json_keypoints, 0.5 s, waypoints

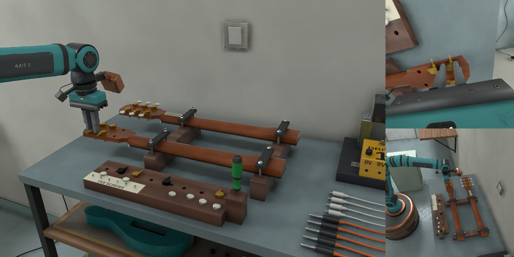R 727 -140 99, 0 0 -100, 5 100 0, 18. Base. Camera -72 -845 555, 83 37 -42, 39 -92 -4
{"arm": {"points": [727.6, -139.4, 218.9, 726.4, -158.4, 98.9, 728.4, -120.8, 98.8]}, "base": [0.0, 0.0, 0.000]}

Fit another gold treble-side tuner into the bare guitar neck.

{"arm": {"points": [727.6, -139.4, 217.5, 726.2, -165.8, 97.6, 728.9, -113.2, 97.5]}, "base": [-0.2, 0.0, 0.000]}
